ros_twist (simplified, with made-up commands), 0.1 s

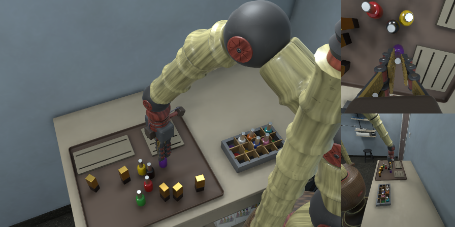R 383 396 84, 0 0 -100, 80 59 0, 12. Base. Camera -234 344 1011, 65 2 -76, -1 -100 -3

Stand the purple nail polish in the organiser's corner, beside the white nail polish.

twist: {linear: {x: 0.001, y: 0.000, z: 0.019}, angular: {x: 0.00, y: 0.00, z: 0.00}}
gripper: {position: 0.008}
cmd_vel: {linear: {x: 0.000, y: 0.000}, angular: {z: 0.00}}
